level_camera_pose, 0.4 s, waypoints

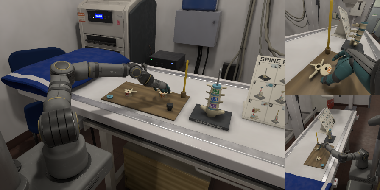R 112 464 917, 24 79 56, 92 0 -40, 40, tips 13 3 105, 13 76 106, 6 36 63. Base. Camera 515, 0 47 88, 100 -1 0
R528616479524579556592500460040t500500500i500500500m500500500 B500500500

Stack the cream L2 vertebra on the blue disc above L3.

R529622482524579556592500461041
